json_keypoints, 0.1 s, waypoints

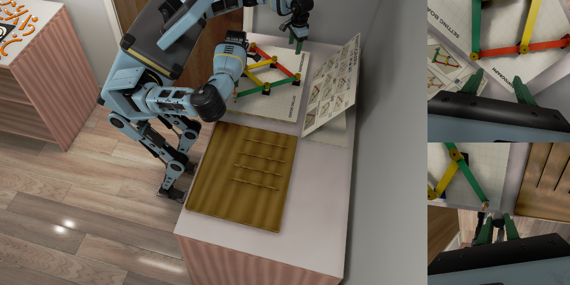R 391 -21 188, 0 -1 -100, 38 -93 1, 24. L 591 278 172, 0 0 -100, -54 84 0, 65. Base. Camera 652 -1076 1239, -20 56 -80, 96 28 -4
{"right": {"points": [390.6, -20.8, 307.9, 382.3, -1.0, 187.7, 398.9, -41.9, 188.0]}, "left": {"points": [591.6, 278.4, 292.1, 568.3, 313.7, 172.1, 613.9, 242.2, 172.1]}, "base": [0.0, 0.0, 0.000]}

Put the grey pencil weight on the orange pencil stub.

{"right": {"points": [379.1, 19.4, 295.6, 371.1, 37.5, 175.7, 387.2, 2.8, 175.5]}, "left": {"points": [590.9, 277.8, 292.0, 568.4, 313.0, 171.8, 613.9, 241.5, 172.2]}, "base": [0.1, 0.1, 0.000]}
